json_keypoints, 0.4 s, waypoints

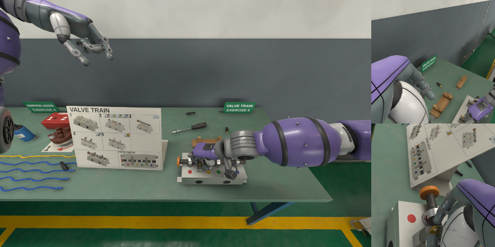R 376 -59 109, 2 3 -100, 53 85 4, 9, tips 17 30 107, 18 64 108, 7 44 73, -10 40 65. L 461 223 489, -40 -49 -77, -77 64 0, 25, tips 15 -19 125, 15 -75 125, 6 -43 74, -10 -40 66. Base. Head 0 42. Camera 116 0 575, 74 0 -67, 0 -100 0
{"right": {"points": [373.4, -62.6, 229.0, 368.7, -71.3, 108.6, 384.0, -46.5, 109.7], "thumb": [17.3, 29.9, 106.5], "index": [17.5, 64.5, 108.3], "middle": [6.5, 43.7, 73.0], "ring": [-9.9, 40.5, 65.2]}, "left": {"points": [509.7, 281.7, 581.7, 443.9, 237.8, 488.7, 478.5, 209.0, 488.7], "thumb": [14.9, -19.0, 124.9], "index": [14.7, -74.7, 125.5], "middle": [6.4, -43.3, 74.4], "ring": [-9.9, -40.2, 65.8]}, "base": [0.0, 0.0, 0.000], "head": [-0.001, 0.739]}

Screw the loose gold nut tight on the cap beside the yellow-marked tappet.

{"right": {"points": [377.7, -63.1, 229.7, 375.8, -72.8, 109.2, 381.7, -43.9, 110.4], "thumb": [17.2, 30.0, 106.5], "index": [17.5, 64.4, 108.2], "middle": [6.5, 44.0, 74.6], "ring": [-9.8, 40.4, 66.0]}, "left": {"points": [510.0, 282.0, 581.1, 444.2, 238.0, 488.2, 478.7, 209.3, 488.2], "thumb": [15.0, -19.0, 124.9], "index": [14.6, -74.5, 125.4], "middle": [6.3, -43.4, 74.6]}, "base": [0.0, -0.3, -0.001], "head": [-0.002, 0.738]}
